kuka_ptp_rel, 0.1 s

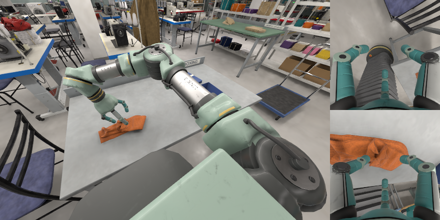R joints 99 6 -104 79 -120 121 -40, 500 -48 76, -11 -31 -95, -34 -88 33, 77, tips 0 -47 147, 40 23 147, -40 23 146. L joints 120 75 -99 100 -132 139 -28, 402 477 208, 0 0 -100, 100 -2 0, 82, tips 0 49 146, 42 -25 146, -43 -25 146. Torso joints 272. Base. Head -33 47. Camera 93 -39 507, 57 -37 -73, -54 -84 0

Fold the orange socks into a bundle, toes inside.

R: PTP_REL {A1 -1.05, A2 4.19, A3 2.32, A4 4.85, A5 -0.88, A6 -1.42, A7 4.53}
R: GRIP(68.8)
R: SET_thumb({thumb_x 0.0, thumb_y 2.8, thumb_z 0.0})
R: SET_index({index_x -1.8, index_y -1.0, index_z 0.0})
R: SET_middle({middle_x 2.4, middle_y -1.3, middle_z 0.0})
L: PTP_REL {A1 -0.01, A2 0.02, A3 -0.01, A4 -0.05, A5 0.00, A6 -0.03, A7 -0.05}
L: GRIP(83.0)
